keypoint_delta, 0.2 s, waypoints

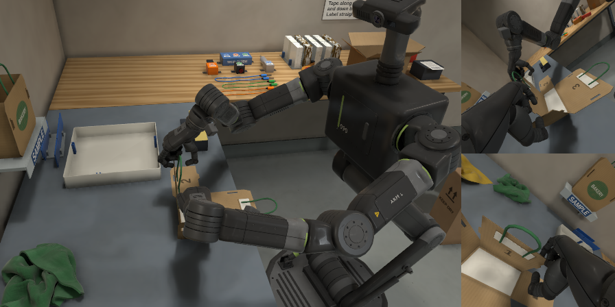R -113 658 850, 6 100 1, -98 6 -19, 18, tips 16 24 107, 17 70 107, 6 43 74, -10 40 66, -22 39 60. L -41 659 654, -6 95 31, 18 31 -93, 16, tips 17 -26 104, 17 -70 108, 6 -44 74, -10 -40 66, -22 -39 59. Base. Camera 799, 3 58 82, 100 -5 0

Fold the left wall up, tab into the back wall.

R498505500501499500510500501t500500500i500499500m500501502r500500499l500500500 L492489536496496524495485529t501500501i500501499m500500500r500500500l500500499 B500500500
